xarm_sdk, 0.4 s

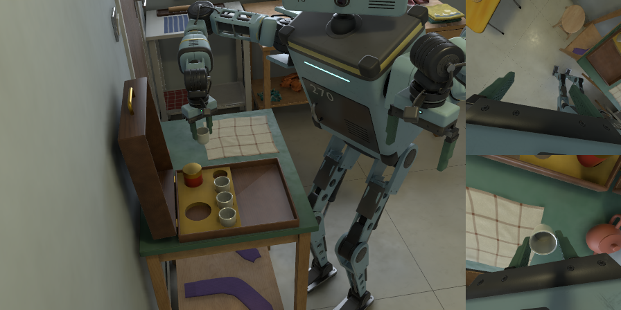R 386 -338 88, -1 -1 -100, 100 -8 -1, 48. L 354 416 404, 0 0 -100, 0 -100 0, 110. Base. Camera 1104 803 998, -47 -64 -60, -78 63 -6
right.set_servo_cartesian([385.8, -338.3, 87.8, -179.6, 0.6, 85.7])
right.set_gripper_position(373)
left.set_servo_cartesian([353.6, 415.9, 404.1, -180.0, 0.0, 0.1])
left.set_gripper_position(850)
base.move(0.0, 0.0, 0.0)

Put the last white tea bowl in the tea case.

right.set_servo_cartesian([413.8, -243.0, 86.9, -179.7, 0.3, 84.4])
right.set_gripper_position(328)
left.set_servo_cartesian([353.7, 416.0, 404.3, -180.0, 0.0, 0.0])
base.move(-0.1, 0.1, 0.0)
